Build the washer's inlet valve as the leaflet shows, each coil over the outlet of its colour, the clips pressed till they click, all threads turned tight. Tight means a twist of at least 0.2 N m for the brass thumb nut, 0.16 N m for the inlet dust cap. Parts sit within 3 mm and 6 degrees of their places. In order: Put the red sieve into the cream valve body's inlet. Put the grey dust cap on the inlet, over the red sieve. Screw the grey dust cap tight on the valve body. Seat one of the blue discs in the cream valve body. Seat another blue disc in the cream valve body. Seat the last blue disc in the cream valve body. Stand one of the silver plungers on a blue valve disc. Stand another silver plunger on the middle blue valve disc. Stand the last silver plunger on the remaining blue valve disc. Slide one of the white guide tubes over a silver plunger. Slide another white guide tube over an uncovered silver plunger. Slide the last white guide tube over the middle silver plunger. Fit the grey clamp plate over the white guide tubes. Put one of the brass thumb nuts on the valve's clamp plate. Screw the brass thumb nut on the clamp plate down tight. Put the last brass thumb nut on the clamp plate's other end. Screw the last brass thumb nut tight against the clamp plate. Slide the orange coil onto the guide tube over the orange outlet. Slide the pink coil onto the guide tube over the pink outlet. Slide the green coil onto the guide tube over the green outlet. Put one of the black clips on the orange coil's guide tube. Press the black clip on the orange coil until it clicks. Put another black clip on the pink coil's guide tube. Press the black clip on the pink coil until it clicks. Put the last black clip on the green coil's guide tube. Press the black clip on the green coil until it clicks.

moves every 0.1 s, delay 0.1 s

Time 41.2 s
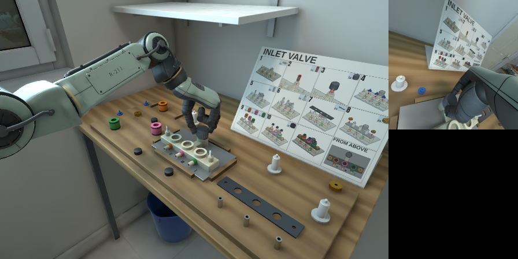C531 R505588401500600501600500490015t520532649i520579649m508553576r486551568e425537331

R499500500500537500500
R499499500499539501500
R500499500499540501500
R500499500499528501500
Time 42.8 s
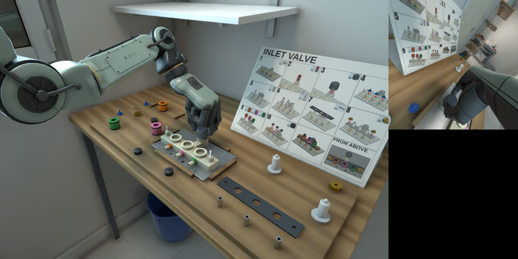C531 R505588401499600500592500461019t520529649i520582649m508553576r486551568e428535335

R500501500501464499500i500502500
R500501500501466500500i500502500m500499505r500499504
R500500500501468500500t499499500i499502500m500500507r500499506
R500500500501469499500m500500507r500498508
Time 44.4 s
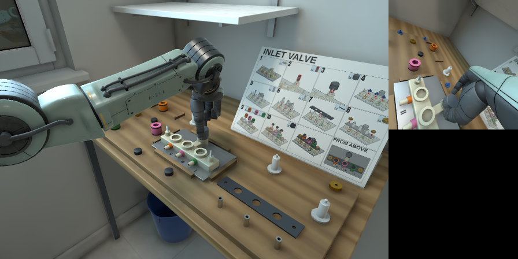C531 R505588401501600500497500600025t519525649i520587650m508552589r486548579e439535324

R500500500500462501500
R500500500500461501500t500502500i500496500
R499499500500460501500t500505500i500493500
R499499500499462501500t500505500i500493500
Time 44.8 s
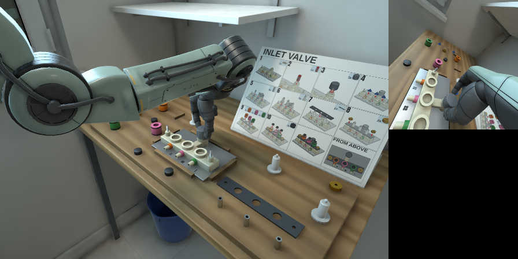C531 R505588402501600501447500585023t519526649i520585651m508552589r486548579e454525334

R499499500499475501500t500505500
Rt500501500
Rt500503499i501493498m500500499
R499499500499501500500t501508498i502489497m500500496r500501497
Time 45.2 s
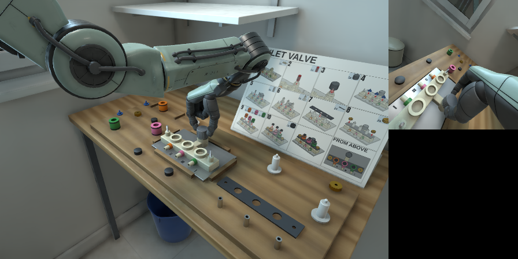C531 R505588402500600500424500565017t519529649i520580650m508553589r486548579e460520338

R500500500499513500500t501511498i502487497r500500496
R501500500500529500500m500500496
R500499499501537500500t501512497m500500496r500500497
R500499499500540500500m500500496r500500497
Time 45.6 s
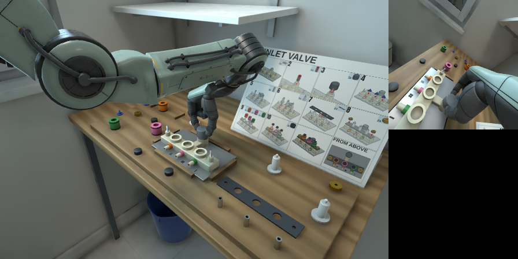C531 R505588402499600500453500588016t519530649i521578650m508553584r486548575e451528331

R500500499500540500500t502510498i501490497m500500496r500501497
R500500499500539499500t503509498m500500496r500501497
R500500499500537499500t503508499i501491498m500500496r500501497
R500499499500534499500t503510498i501489497m500500497r500501497
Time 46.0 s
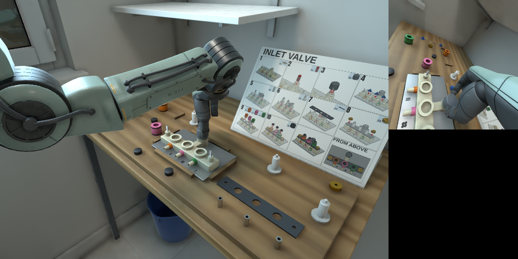C531 R505588402499600499504501600016t519531648i520579650m508553579r486549571e436536323

R500499499500532499500t503511498m500501498r500501497
R500500499500531499500i502488497m500501498r500501498
R500500499500530499500r500502498
R500500499500529499500
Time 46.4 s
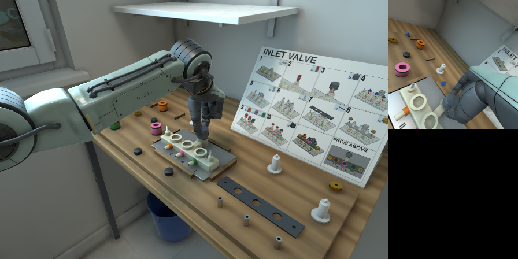C531 R505588401499600500555500583016t519531649i521579650m508554576r486551568e426539319

R499499499500529499500
R499499499500529499500
R500500500499528499500
R500500500499528500500
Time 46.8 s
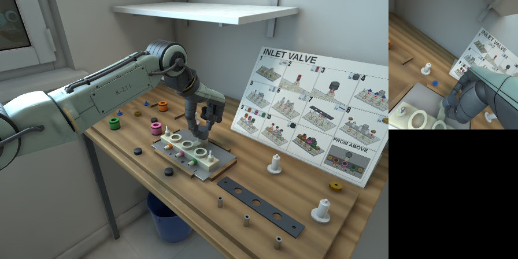C531 R505588401500600501583500556016t520531649i521579650m508554575r486552567e422540320

R499499499500529500500
R499499499499529500500
R500499500499531500500
R500500500499533500500
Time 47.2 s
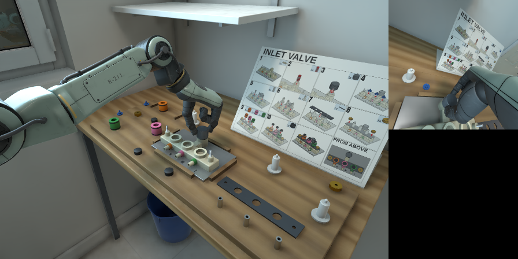C531 R505588401500600501600500508016t520531649i521579650m508554575r486552567e423539325

R499499500499534500500
R499499500499536500500
R499500500499538500500
R500499500499539500500
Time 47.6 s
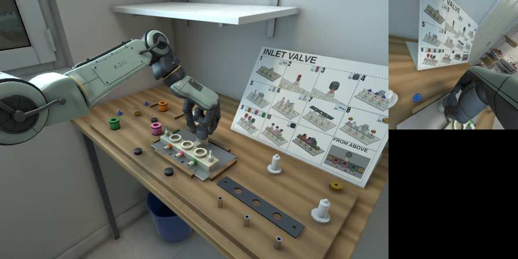C531 R505588401501600501589500454016t520531649i521579650m508554575r486552567e429534338

R500499500500538501500
R500499500500526501500
R500499500499510501500
hold
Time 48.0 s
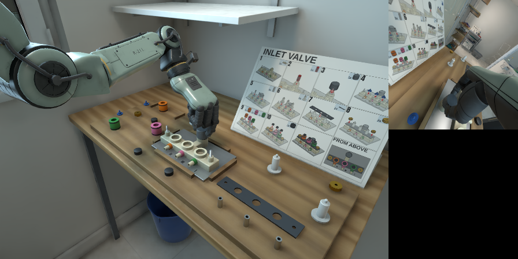C531 R505588401501600500565500424016t520531649i521578650m508554575r486552567e435528348

hold
Rt503511498i501489498
Rt502509498i500491498
Rt500504499i500496499
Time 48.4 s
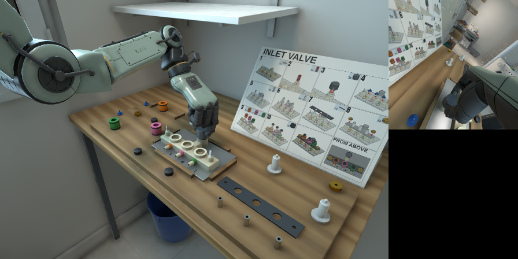C531 R505588401500600500565500424016t520530649i520579650m508554575r486552567e435527349

R500499500500499500500t499500500i501500500
R500500500500485500500t500499500i501501500
R500500500500468500500i500501500
R499499499500461500500t500499500
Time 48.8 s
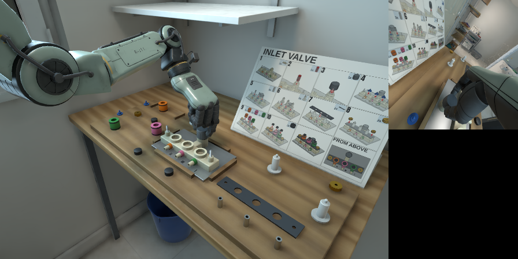C531 R505588401500600500577500436019t520529649i521581651m508554575r486552567e431531343

R499499499501461500500t500498500i500501500
R500500499501462500500t499495500i499506499m500499503r500499502
R501501500501464499500t499497500i499507499m500499507r500497507
R501501500501466499500i499505500m500500508r500497508
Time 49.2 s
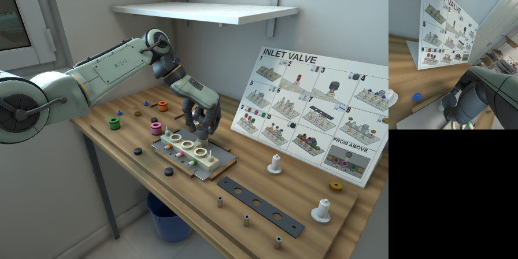C531 R505588401499600500599501490024t520526649i520585650m508553577r486551568e425538328

R500500500501468500500i500501500m500500507r500498508
R500500500501470500500i500499500m500500507r500499505
R500500501501471500500m500500503r500500504
R500500500501471500500m500500503
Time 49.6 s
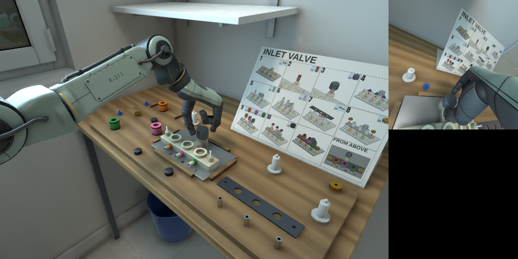C531 R505588401499600499591501543025t519525649i520587650m508553587r486548578e422540321

R500500500501471500500
R500500500501472500500m500500502
R500500500501472500500
R500500500500472500500
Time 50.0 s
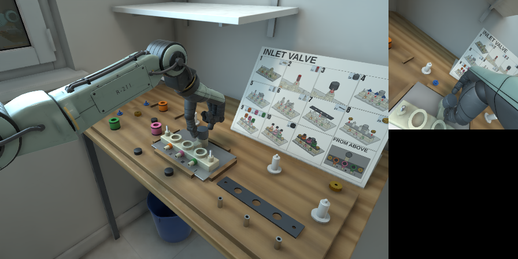C531 R505588401500600500568500574025t519525649i520587650m508552589r486549580e425540319

R500500500500471500500
R500500501501470501500
R500500500500470501500
R500500500500468501500
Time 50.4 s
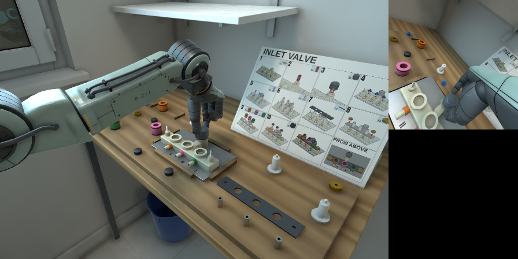C531 R505588401500600500528500596025t519525649i520587650m508552589r486549580e433538321

R500500500500465501500
R500500500500463501500
R500500501500461501500
R500499500499460501500t500502500i500498500
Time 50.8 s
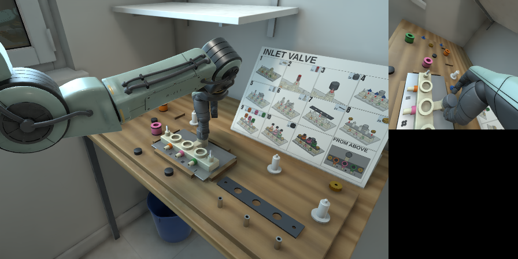C531 R505589402501600500473500596025t519525649i520587650m508552589r486549580e447531329

R499499500499461501500t500505500i500495500
R499499500499463501500t500505500
R499499500499477501500t500505500i500495500
R499499500499492501500t500501500i500498500
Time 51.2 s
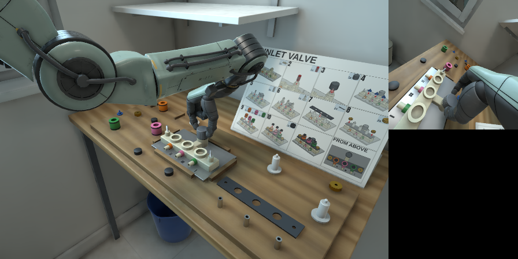C531 R505588402500600500425500566018t520530649i520582650m508552589r486549580e460520338

Rt500503499i500497499m500500499r500500499
R499500500500502500500t501507498i501493498m500500497r500500497
R500500500500516500500t501511498i501490498m500500496r500500496
R500500500500531500500t501511498m500500496
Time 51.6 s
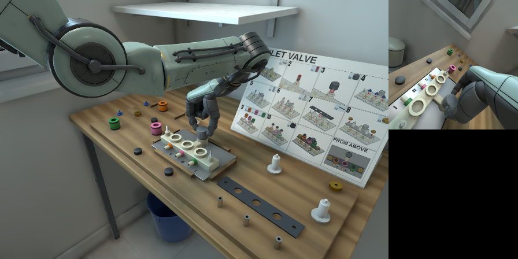C531 R505588402500600500427500568017t519530648i520580649m508553587r486549577e458522336

R500500499500537500500t501511498i501491498m500500496r500500497
R500500499500539500500m500500496r500500497
R500500500500540500500m500500496r500500497
R500500500500539499500t503511498m500500496r500501497
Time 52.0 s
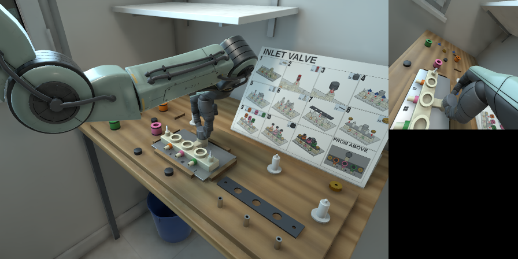C531 R505588401499600499476501597016t518531648i520580650m508553582r486549573e443533327

R500500500501537499500
R500500499501534499500m500500497r500501497
R500500499500532499500
R500500500500531499500m500501498r500501497
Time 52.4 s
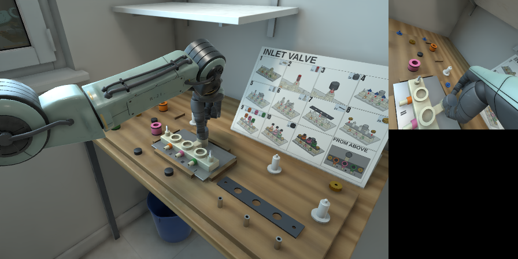C531 R505588401499600500536500593016t519532649i520580650m508553577r486550569e430538320

R500500500500530499500
R500499500500529499500
R500500500500528499500
R500500500499528499500
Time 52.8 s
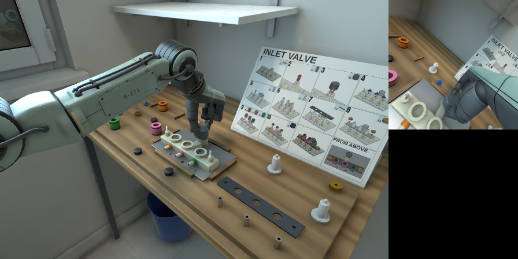C531 R505589401499600501573500569016t519531649i520580650m508554576r486551568e423540319

R500499500499528500500
R500500500500529500500
R500500500500529499500
R500499500499529499500
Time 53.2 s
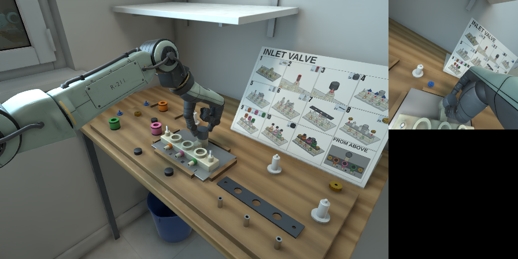C531 R505589401499600501593500536016t519532649i520580650m508554576r486551568e422540321

R500500500499531500500
R500500500499533500500
R500500500499534500500
R500500500499536500500
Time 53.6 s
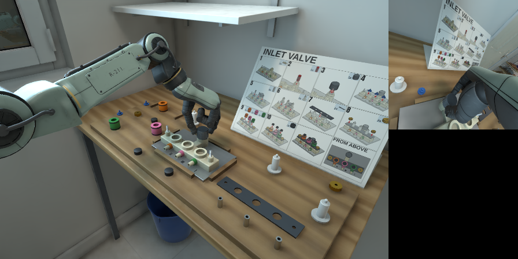C531 R505589401500600501599500487016t519531649i520580650m508554576r486551568e425537331

R500500500499538501500
R500500500499539501500
R500500500499538501500
R500499499499525500500
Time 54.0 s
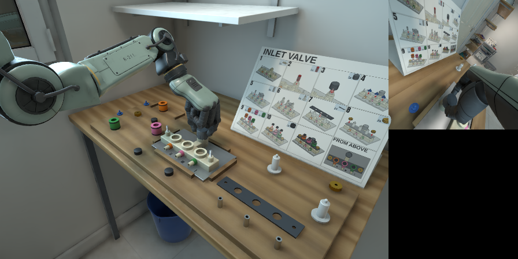C531 R505589401501600501571501430016t519532649i520580650m508554576r486551568e433529346

R500499499t503511498m500500499r500501500
R500499499499501501500
hold
Rt502509498i501493499
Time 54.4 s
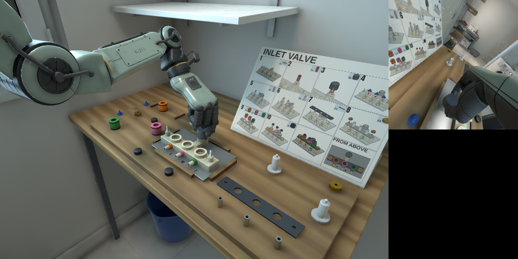C531 R504589401500600500565500424016t520531649i520580649m508554576r486552568e435527348

Rt500504499i500497499
R500500500500498500500t499500500i500501500
R500500500500484500500
R500500499500467500500t500499500i500501500
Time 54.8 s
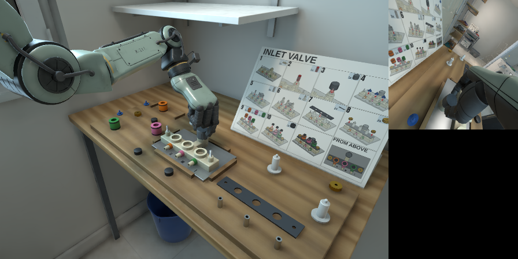C531 R505589401500600500569500427018t519530649i520581650m508554576r486552568e433529346

R500500499500461500500i500501500
R500500499500461500500t500497500i500503500
R500500500501462500500t500496500
R500500500501464499500
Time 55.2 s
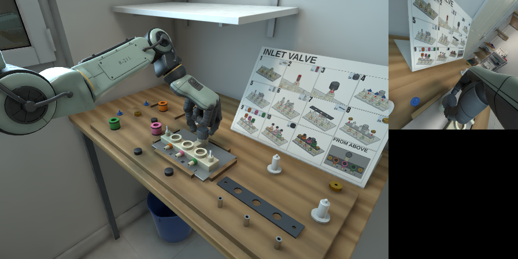C531 R505588401499600500599501484022t519527649i520584650m508554576r486552568e426537331

R500500500501466499500i499501500m500499506r500498505
R500500500501468500500i499502500m500499507r500499506
R500500500501470500500m499501508r500499506
R500500501501471500500m499500507r500499506
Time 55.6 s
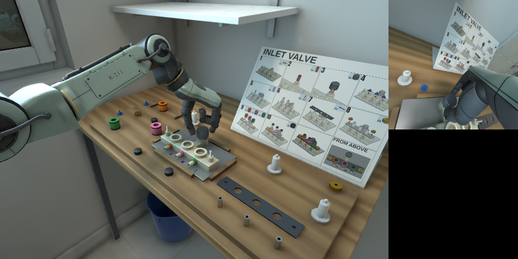C531 R505588401500600499596501528024t519525649i520586650m508553582r486550573e423540322

R500501500501471500500m500500506r500499505
R500500500501471500500m500499504r500499504
R500500500501472500500
R500500501501472500500m500500501
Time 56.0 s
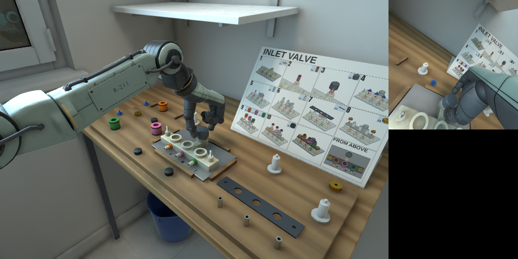C531 R505589401500600500571500571025t519525649i519587650m508552589r486549579e424540319

R500500501501472500500
R500499500500471501500r500500501
R500500500500470501500
R500500500500469501500
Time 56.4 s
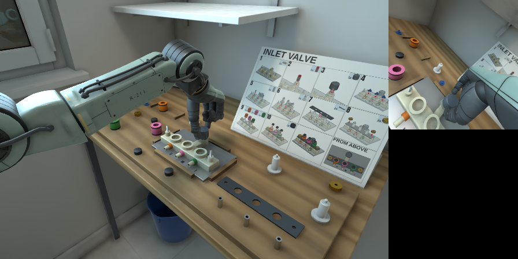C531 R505588401500600500538500592025t519525649i519587650m508552589r486549580e430538321

R500500500500467501500
R500500501500465501500m500500501
R500500500500464501500
R499500500500462501500
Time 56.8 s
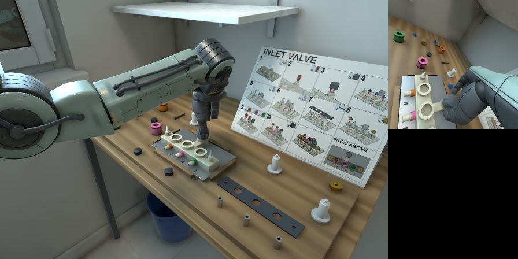C531 R505589401501600500480500598025t519525649i519587650m508552589r486549580e443533327

R499499500500460501500t500503500i500498500
R500499500499460501500t500506500i500496500
R500499500499464501500
R499499500499478501500t500505500i500496500
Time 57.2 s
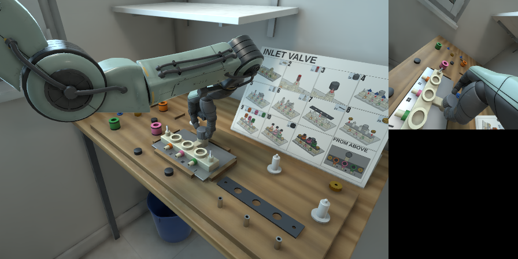C531 R505589401500600500428500570019t519530649i520584650m508552589r486549580e459522337

Rt500499500i500496500
Ri500496500
R499499500500503500500t500505499m500501499r500500499
R500500500500517500500t501510498i501495499m500500497r500500496
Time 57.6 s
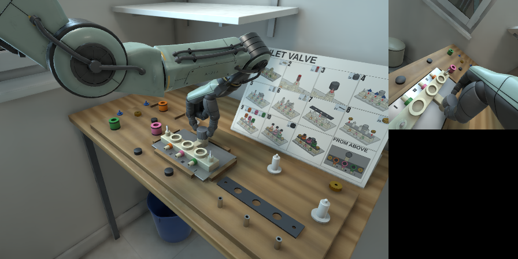C531 R504588401500600500425500566018t519529649i520581650m508552589r486549580e460520338

R501500500500532500500t501512498i501492498m500500496
R500500500500538500500t501512497i501491497m500500496r500500496
R499500500500540500500m500500496r500500497
R500500500501540499500t502511498m500500496r500500497
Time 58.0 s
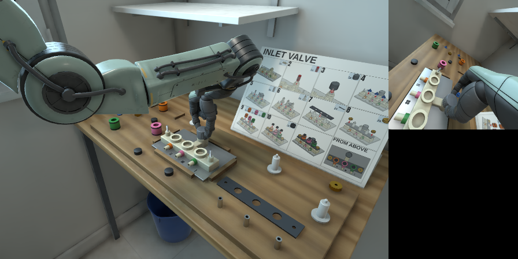C531 R505589401499600499463501593015t518531649i520580649m508552585r486549575e447531328

R500500500501538499500m500500496r500501497
R500500500500536499500m500500496r500501497
R500500500500534499500
R500500500500532499500m500500497r500501497
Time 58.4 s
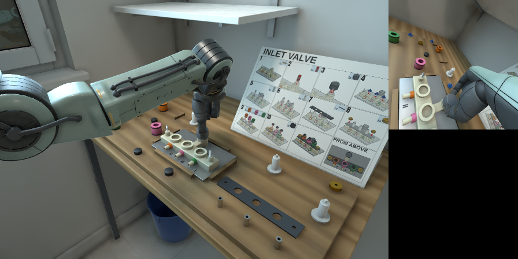C531 R505589401499600499519501598015t519532649i520581649m508552579r486550571e432538321

R500500500500531499500
R501499500500529499500m500501498r500501497
R501500499500528499500
R500500499500528499500
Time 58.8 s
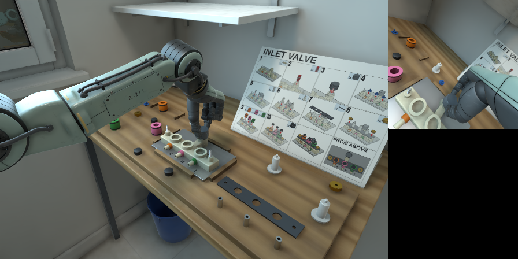C531 R505589401499600500561501579016t519532649i520581649m508553577r486551568e425540319

R500499500500528499500
R500500500500529500500
R500500500500529500500
R500500500500529499500
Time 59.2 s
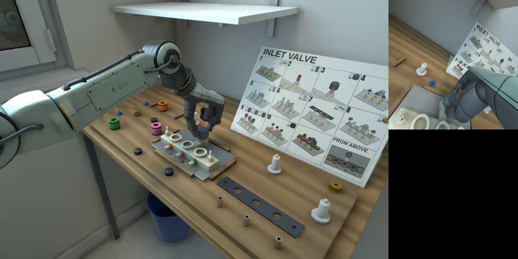C531 R505589401499600500592501540016t519532649i520581649m508553577r486551567e422540321

R500499500500529499500
R500499500499531500500
R500500500499533500500
R500500500500534500500
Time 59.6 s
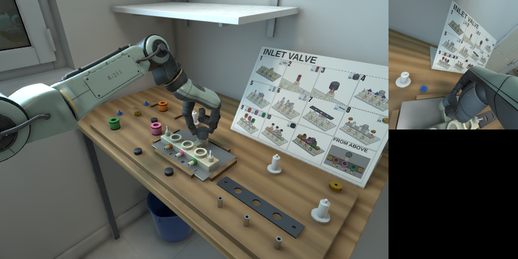C531 R505589401500600501600500499016t519532649i520581649m508553577r486551567e424538328

R500500500500536500500
R500500499499538501500
R500500500499540501500
R500500500499538501500
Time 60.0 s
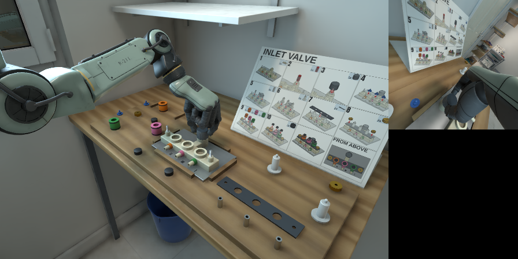C531 R505589401500600501584500445016t520532649i520581649m508553577r486551567e431531343

R500499499499523501500
hold
hold
hold
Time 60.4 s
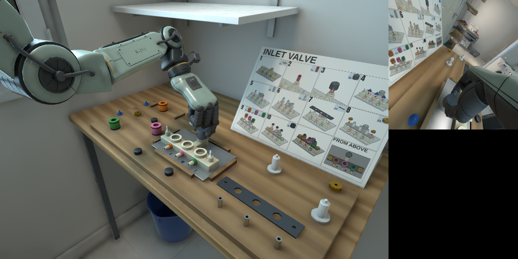C531 R504589401500600500565500424016t519532649i520580649m508553577r486551567e435527349

Rt501508498i501493499
R500500499500497500500t500503500i500498500
R500500499500482500500t499500500i500501500
R500500499500466501500t500499500
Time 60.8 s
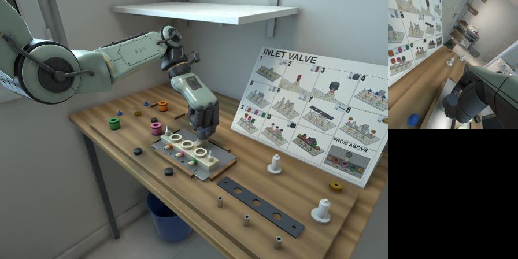C531 R505589401500600500569500428017t519531649i520581650m508553577r486551567e433529346

R500500499500460500500i500501500
R500500499501460500500t500499500i500501500
R500501500501462500500t500498500i500503500
R500501501501464499500t500497500i500503500
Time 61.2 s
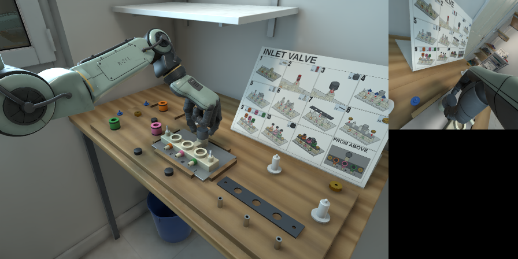C531 R505589401499600500599501485020t519529649i520583649m508553577r486551567e426537331

R500500500501466499500t500496500m500499503r500499503
R500500500501468500500m500500507r500499506
R500500500501470500500i499501500m500499509r500497508
R500500500501470500500t500500499m500500507r500498508
